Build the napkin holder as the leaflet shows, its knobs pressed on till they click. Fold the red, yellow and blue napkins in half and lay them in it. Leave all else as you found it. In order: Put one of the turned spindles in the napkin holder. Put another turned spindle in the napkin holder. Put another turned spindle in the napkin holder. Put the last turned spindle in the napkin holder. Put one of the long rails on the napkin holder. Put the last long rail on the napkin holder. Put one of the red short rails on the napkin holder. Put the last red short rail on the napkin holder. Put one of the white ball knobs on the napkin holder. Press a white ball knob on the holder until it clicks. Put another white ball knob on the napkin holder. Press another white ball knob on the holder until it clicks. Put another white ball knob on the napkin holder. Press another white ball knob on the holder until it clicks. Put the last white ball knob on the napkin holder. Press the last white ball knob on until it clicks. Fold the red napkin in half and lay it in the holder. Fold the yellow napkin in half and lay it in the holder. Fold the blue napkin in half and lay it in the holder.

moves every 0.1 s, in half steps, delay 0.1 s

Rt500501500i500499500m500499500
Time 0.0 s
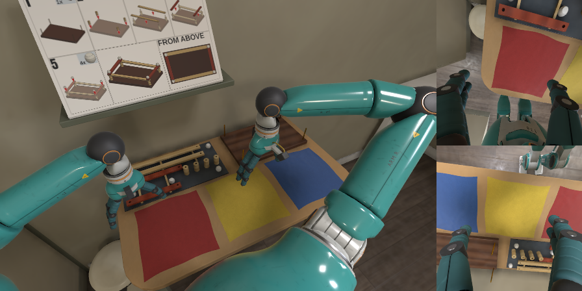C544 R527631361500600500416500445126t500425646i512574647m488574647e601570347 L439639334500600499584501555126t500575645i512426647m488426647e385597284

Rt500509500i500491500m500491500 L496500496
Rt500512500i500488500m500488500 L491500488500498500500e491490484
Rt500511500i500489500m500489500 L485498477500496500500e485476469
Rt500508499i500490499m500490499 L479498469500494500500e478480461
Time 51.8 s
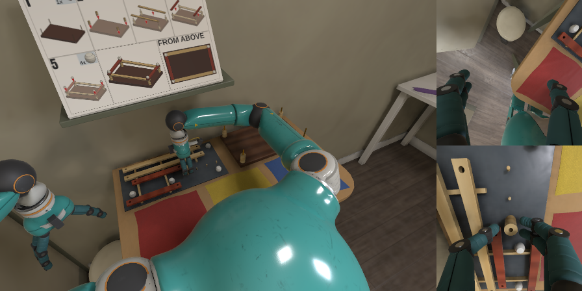C544 R460670397498600499541500409033t500474645i512525646m488525646e533622416 L405635313500600500560500580126t500575645i512426647m488426647e390586240

R500504500
hold
hold
Rt500505500i500495500m500496500
hold
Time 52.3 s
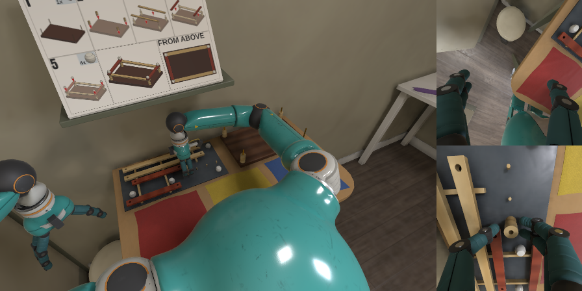C544 R460671397498600499541500409033t500474645i512525646m488524646e533622416 L405635313500600500560500580126t500575645i512426647m488426647e390586240

Rt500505500
Rt500505500i500495500m500496500
Rt500505500i500495500m500496500
Rt500505500m500496500
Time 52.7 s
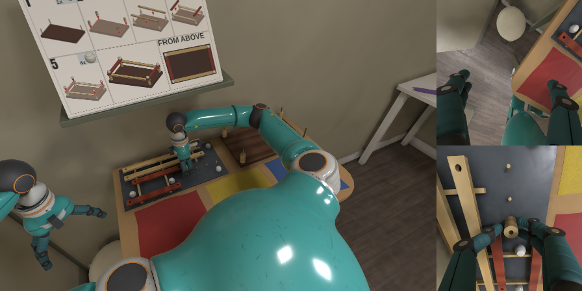C544 R460671397498600499541500409022t500481645i512519646m488520646e533622416 L405635313500600500560500580126t500575645i512426647m488426647e390586240

Rt500505500i500495500m500496500
Rt500505500i500495500m500496500
Rt500503500i500498500m500496500
Rt500499500i500501500m500496501
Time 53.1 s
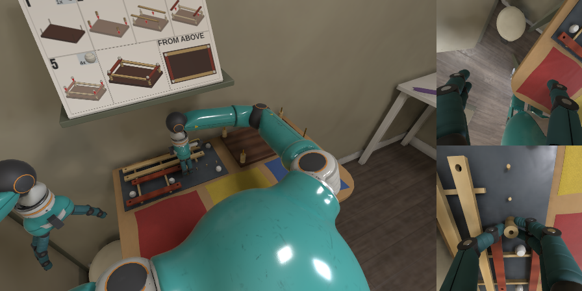C544 R460671397498600499541500409013t500486646i512516647m488515646e533622416 L405635313500600500560500580126t500575645i512426647m488426647e390586240

Rm500496500
Rt500504499i500496499m500500499
Rt500508497i500494498m500498498
Rt500507498
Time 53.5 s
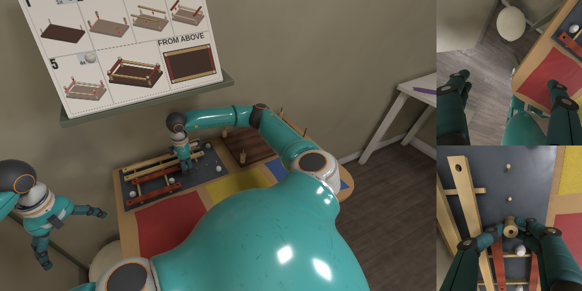C544 R460671397498600499541500409011t500486646i512516647m488513646e533622416 L405635313500600500560500580126t500575645i512426647m488426647e390586240

Rt500506498i500494498m500497499
Ri500493498
hold
hold
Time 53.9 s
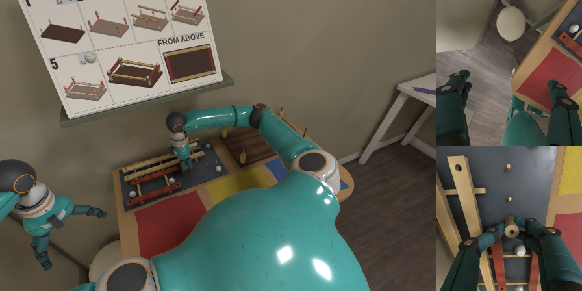C544 R460671397498600499541500409010t500487645i512516647m488512646e533622416 L405635313500600500560500580126t500575645i512426647m488426647e390586240

R500490500
R500480500
R502470502
R508468506
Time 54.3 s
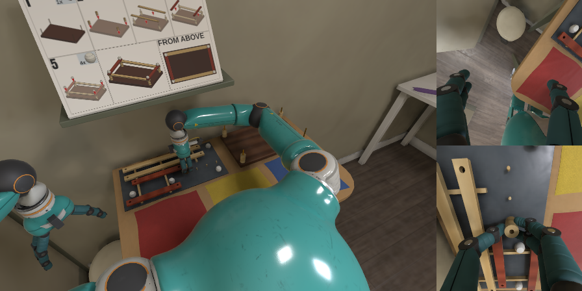C544 R461667397498600499541500409010t500487645i512516647m488512646e533621416 L405635313500600500560500580126t500575645i512426647m488426647e390586240

R525476515500502500500
R541486524500504500500
R558492533500506500500
R568494539500508500500
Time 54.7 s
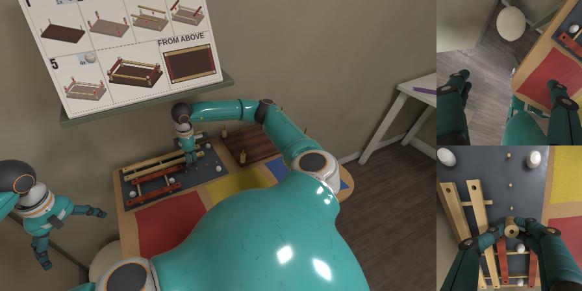C544 R467663401498600500539500408010t500487645i512515647m488512646e538619417 L405635313500600500560500580126t500575645i512426647m488426647e390586240

R574496543500508500500
R576496544500508498500
R576496544500508498500
R576494544498508500500
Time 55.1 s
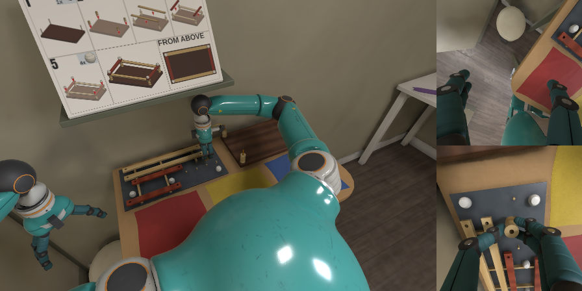C544 R485662412498600500532500405010t500487645i512515647m488512646e559617420 L405635313500600500560500580126t500575645i512426647m488426647e390586240

R578494544498508500500
R578496546500506498500
R578496544500506498500
R578494544500508500500
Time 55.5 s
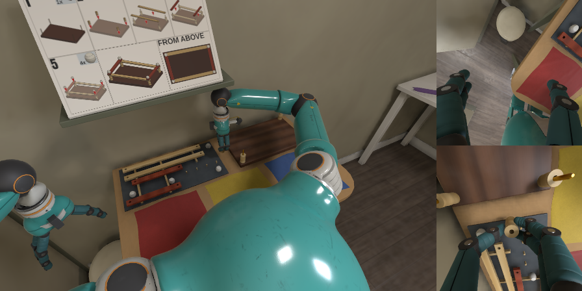C544 R500661421498600499528500404010t500487645i512515647m488512646e572615418 L405635313500600500560500580126t500575645i512426647m488426647e390586240

R580490538500514500500
R582488532500518498500
R583484528500524498500
R585482524500526500500
